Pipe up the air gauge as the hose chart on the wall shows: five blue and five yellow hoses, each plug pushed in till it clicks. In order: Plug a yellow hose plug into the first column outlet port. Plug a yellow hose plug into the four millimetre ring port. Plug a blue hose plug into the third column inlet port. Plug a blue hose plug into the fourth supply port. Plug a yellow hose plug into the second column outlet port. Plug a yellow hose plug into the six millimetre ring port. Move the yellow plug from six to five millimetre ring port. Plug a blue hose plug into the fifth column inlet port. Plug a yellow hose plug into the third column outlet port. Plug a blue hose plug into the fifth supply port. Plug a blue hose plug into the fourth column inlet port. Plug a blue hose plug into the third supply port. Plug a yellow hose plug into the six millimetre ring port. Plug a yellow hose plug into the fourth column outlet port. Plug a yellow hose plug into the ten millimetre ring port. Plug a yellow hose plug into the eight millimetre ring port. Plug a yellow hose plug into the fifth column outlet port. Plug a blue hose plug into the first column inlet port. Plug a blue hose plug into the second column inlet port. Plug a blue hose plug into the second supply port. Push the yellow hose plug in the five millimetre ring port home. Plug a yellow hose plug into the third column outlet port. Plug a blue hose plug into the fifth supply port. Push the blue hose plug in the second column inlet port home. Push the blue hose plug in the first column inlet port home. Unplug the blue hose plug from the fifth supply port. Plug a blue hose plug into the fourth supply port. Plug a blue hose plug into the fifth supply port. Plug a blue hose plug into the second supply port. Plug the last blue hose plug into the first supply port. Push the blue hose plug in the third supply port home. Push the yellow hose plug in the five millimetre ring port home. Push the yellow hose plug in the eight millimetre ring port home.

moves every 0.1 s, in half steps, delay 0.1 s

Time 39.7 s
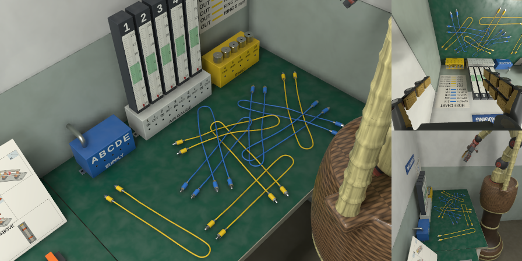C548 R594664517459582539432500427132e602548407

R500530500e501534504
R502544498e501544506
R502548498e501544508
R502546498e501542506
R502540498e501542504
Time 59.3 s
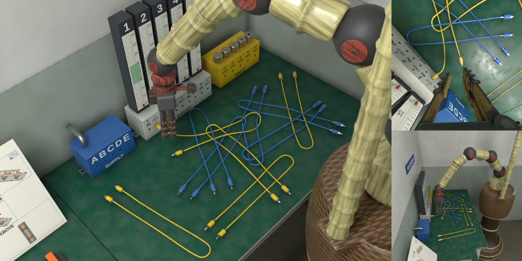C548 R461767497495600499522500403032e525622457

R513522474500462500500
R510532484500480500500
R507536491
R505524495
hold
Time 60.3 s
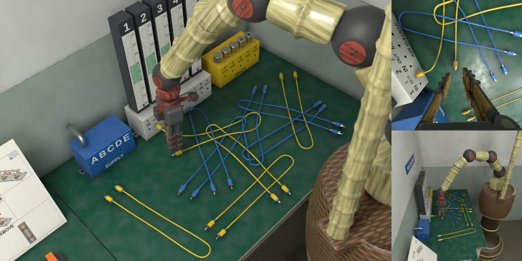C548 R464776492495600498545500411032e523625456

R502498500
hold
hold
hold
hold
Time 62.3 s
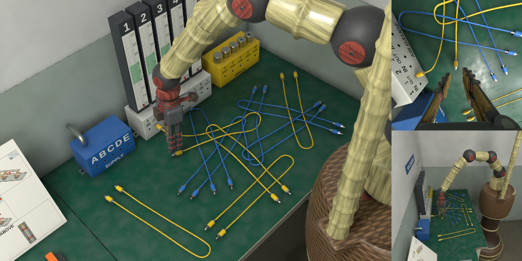C548 R464776492495600498545500411032e523626456

hold
R515512506498504500494
R526530514498508500500
R533546518500510500500
R526550514500508502500
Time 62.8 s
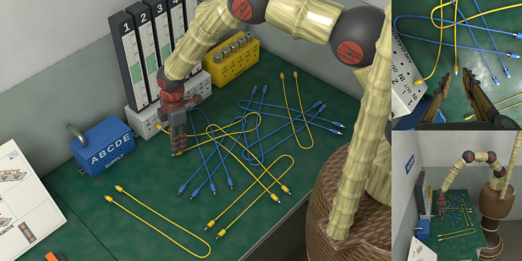C548 R467781494496600497541499409032e523628458

R519546507
R508532501500502500500
R504516497
hold
R504498497502500502473
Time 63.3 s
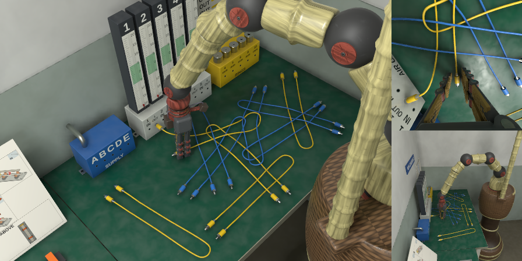C548 R470791496496600497538499408026e522635462

hold
R504498499500500500500
hold
hold
hold
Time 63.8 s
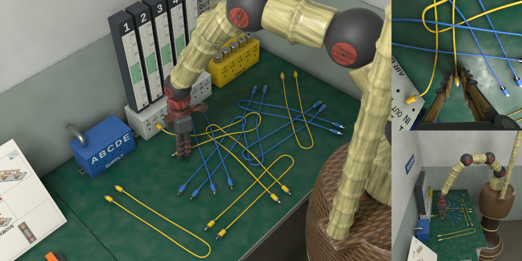C548 R470791496496600497538499408020e522635462

hold
R502496498
hold
hold
hold
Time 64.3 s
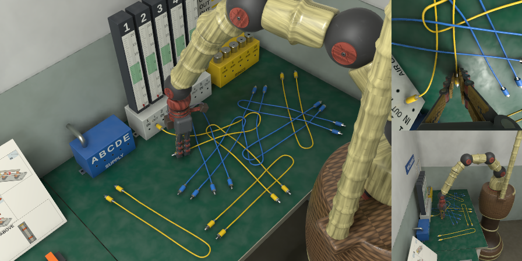C548 R470791496495600497538499408012e522635462

hold
hold
hold
R502494498
hold
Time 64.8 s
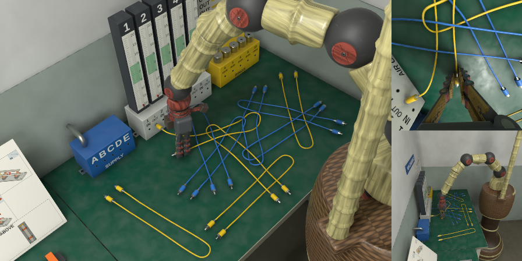C548 R470791496495600497538499408012e522635462

hold
hold
hold
hold
hold
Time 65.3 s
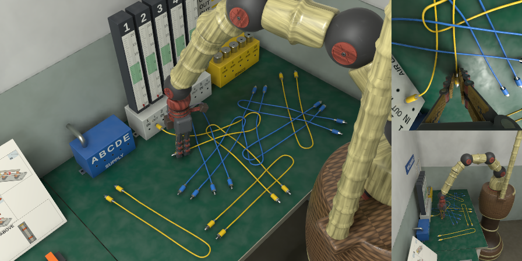C548 R470791496495600497538499408012e522635461

R506470503
R511444509
R519418522500508500500
R529410532500516500500
R541418551500526500500
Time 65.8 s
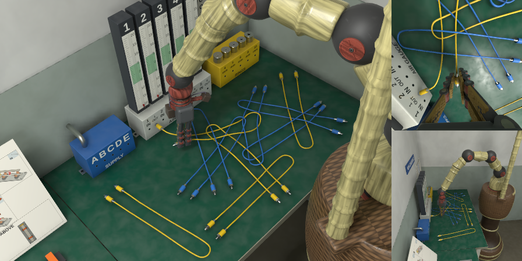C548 R473778499495600498535500406012e526627461

R556438565498534500500
R563462576498538500500
R566482580500540500500
R566494580500540500500
R565496578502542502500
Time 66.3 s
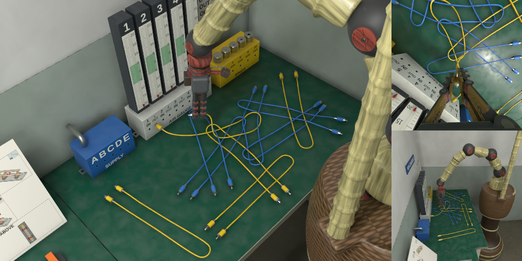C548 R488767518493600499502499400012e539618468

R565494576502544502500
R565494576502544500500
R565496578502542500500
R565498578502542502500
R565498578500542502500
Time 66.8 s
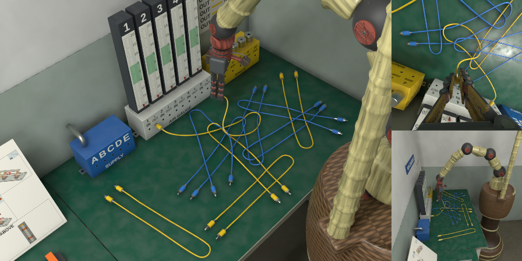C548 R505767539492600502463499407012e549619478

R566498580502540500500
R562506582502538500500
R556520581502534502500
R536540570502526500500
R513554553502520500500
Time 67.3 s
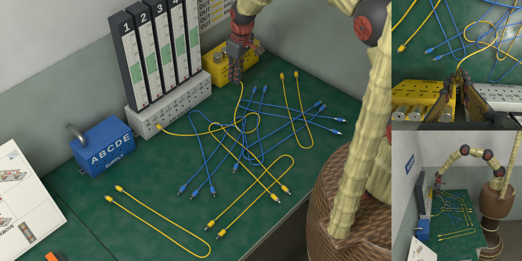C548 R521771561493600505433499426012e559626489

R498550531
R492534513
R494514503
R500504498
hold
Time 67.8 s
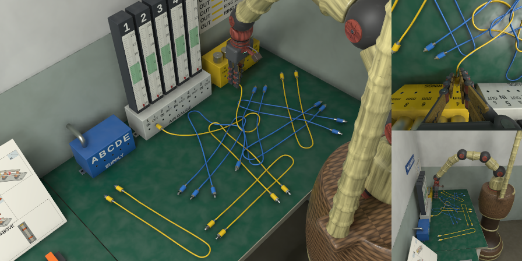C548 R521781567493600506428500430012e558637495

R502498500
hold
hold
hold
hold
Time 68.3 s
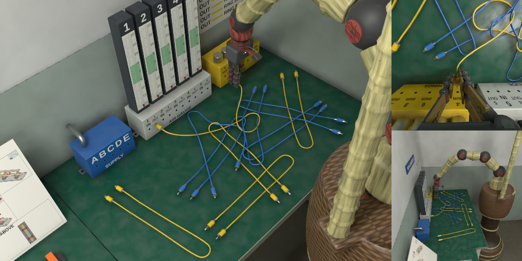C548 R520781568493600506428499430012e558638495

hold
hold
hold
hold
hold
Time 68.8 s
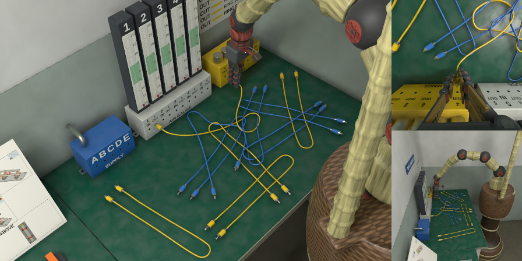C548 R520781567493600506428499430012e557638495

hold
R495496505500502500500
R489498510
R489498510500500498500
R491496509
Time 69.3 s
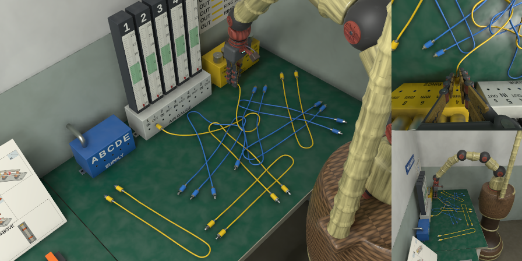C548 R519782569494600506428499431012e557639496

R493494509
R493496509
R491494509
R488492514502500502500
R484492516
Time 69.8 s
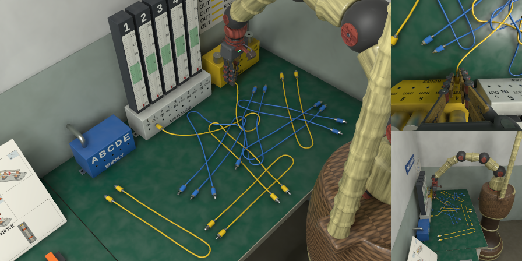C548 R517781571495600505428500431012e555642497

R482492519
R484492518
R490492514
R499494504
R504496497
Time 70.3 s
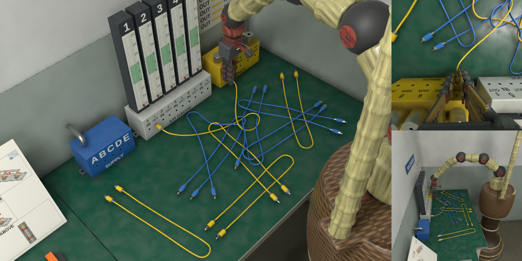C548 R515782572495600505428500431012e554644497

R505496495
hold
hold
hold
hold
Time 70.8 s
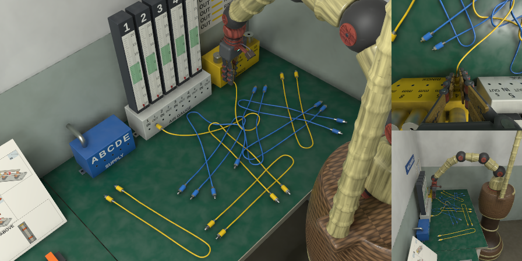C548 R516782572494600506428500431012e555642497

hold
hold
hold
R505494495500500500510
R505494495500500500506
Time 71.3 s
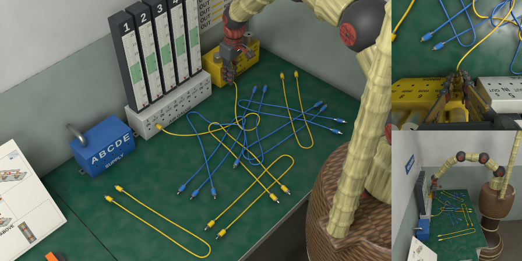C548 R516782572494600506428500431012e555642497

hold
hold
hold
hold
hold
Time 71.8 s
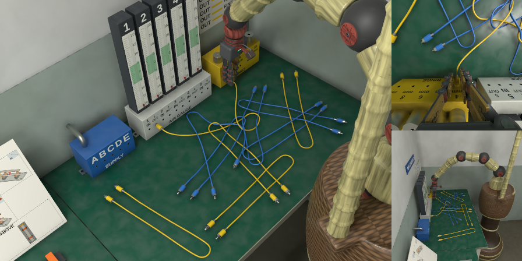C548 R516781571494600506428500431018e555641496

hold
hold
hold
hold
hold
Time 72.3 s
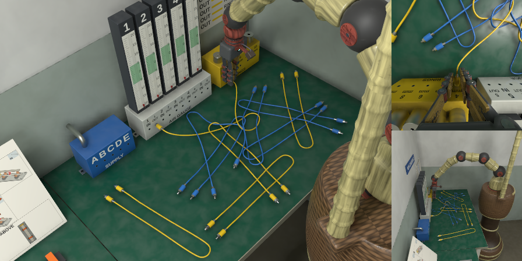C548 R516782572494600506428500431018e555642496

hold
hold
hold
hold
hold
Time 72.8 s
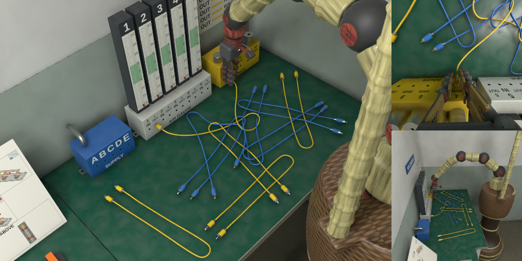C548 R516781572494600506428500431018e555642496

hold
hold
hold
hold
hold
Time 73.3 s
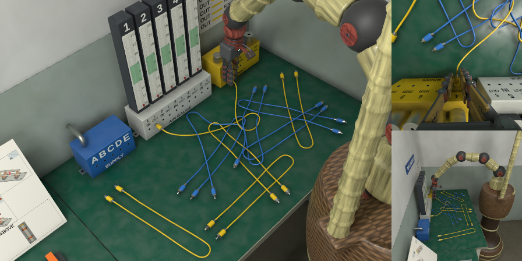C548 R516781572494600506428500431018e555642496

hold
hold
hold
hold
hold
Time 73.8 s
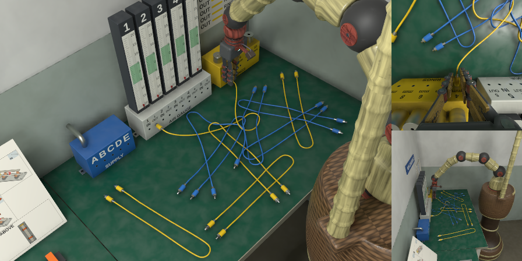C548 R516781572494600506428500431018e555642496

hold
hold
hold
hold
hold
